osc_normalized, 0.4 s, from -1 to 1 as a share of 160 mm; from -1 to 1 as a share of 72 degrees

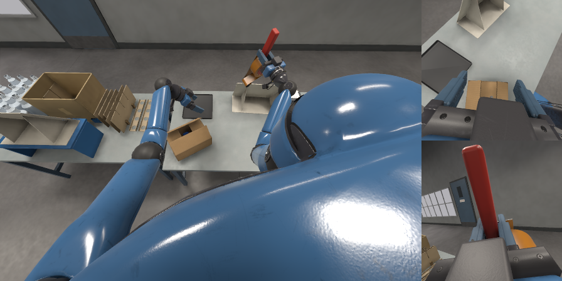R 564 -602 545, 97 -9 21, -9 -100 0, 26. L 601 -248 347, -8 -63 -77, -99 12 0, 94. Base. Head -30 62. Camera 88 -35 946, 41 -24 -88, -50 -86 0

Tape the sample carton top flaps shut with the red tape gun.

[0.000, 0.000, 0.000, 0.000, 0.000, 0.000, 0.99, 0.000, 0.002, 0.000, 0.000, 0.000, 0.000, -1.00, -0.129, 0.589, 0.058, 0.000, 0.000]
